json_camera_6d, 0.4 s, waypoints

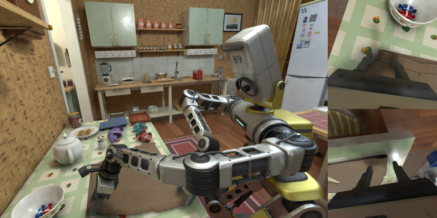R 74 320 579, -42 91 7, 43 26 -87, 57. L -249 339 558, -44 89 11, -34 -28 90, 57. Base. Camera 1268, -4 -95 -31
{"right": {"position": [0.074, 0.320, 0.579], "rotation": [0.803, 0.333, 0.495, 0.425, 0.263, -0.866], "gripper": 0.057}, "left": {"position": [-0.249, 0.339, 0.558], "rotation": [-0.832, -0.352, -0.428, -0.343, -0.279, 0.897], "gripper": 0.057}, "base": [0.000, 0.000, 0.000]}

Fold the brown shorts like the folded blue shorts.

{"right": {"position": [0.074, 0.334, 0.583], "rotation": [0.803, 0.333, 0.494, 0.424, 0.263, -0.866], "gripper": 0.053}, "left": {"position": [-0.250, 0.352, 0.562], "rotation": [-0.832, -0.353, -0.429, -0.344, -0.279, 0.897], "gripper": 0.053}, "base": [0.000, 0.000, 0.000]}
